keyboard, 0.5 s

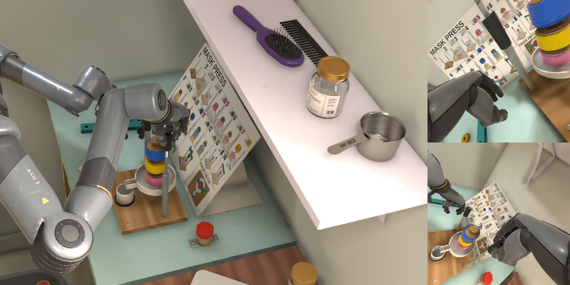R -30 1057 1140, 2 100 1, 52 -2 86, 10, tips 17 33 123, 25 60 124, 6 59 124, -14 43 56. L -133 1268 1374, 0 100 0, -95 0 -33, 28, tips 16 -25 123, 26 -69 125, 6 -69 125, -13 -40 67. Base. Camera 1350, 5 68 73, 100 -8 0

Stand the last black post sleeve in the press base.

R> f10 i1 l1 x10 thumb -1 -2 1
